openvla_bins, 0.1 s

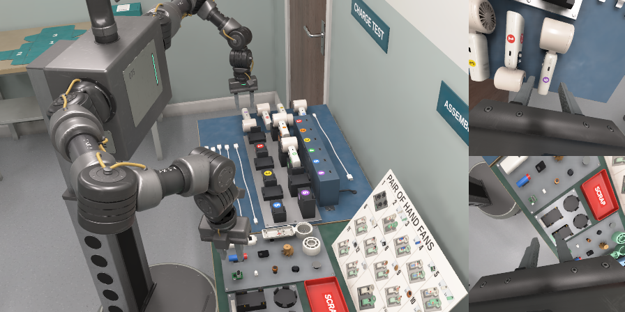R -6 238 1220, 16 74 65, 96 4 -27, 32. L 43 -206 2077, 9 84 53, -99 14 -6, 48. Base. Camera 1105, -8 -81 -58

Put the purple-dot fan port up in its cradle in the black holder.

128 128 128 128 128 128 73 128 132 130 128 128 128 111 128 128 128
